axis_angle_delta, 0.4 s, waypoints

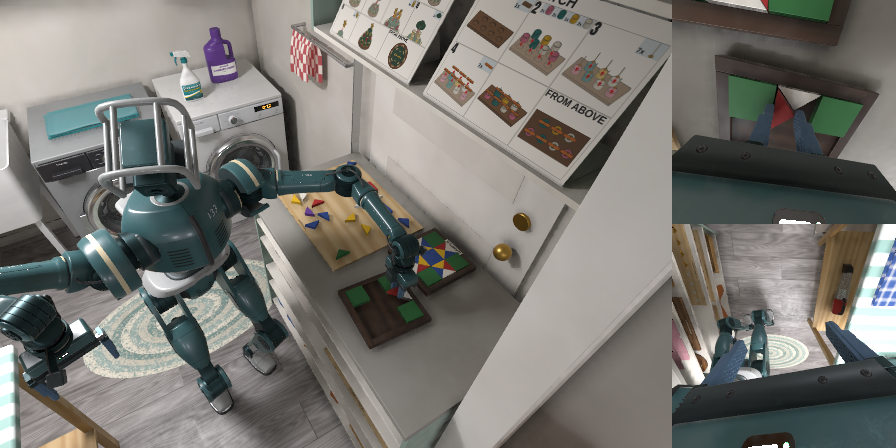R 307 -370 313, 0 0 -100, 0 -100 0, 110. L 536 403 45, 0 0 -100, 94 -35 0, 29. Base. Camera 912 -261 1099, -49 50 -72, 71 70 0

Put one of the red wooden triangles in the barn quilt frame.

left position: 0.0 0.4 -0.6; gripper: 2.7
base: 0.0 0.0 0.0
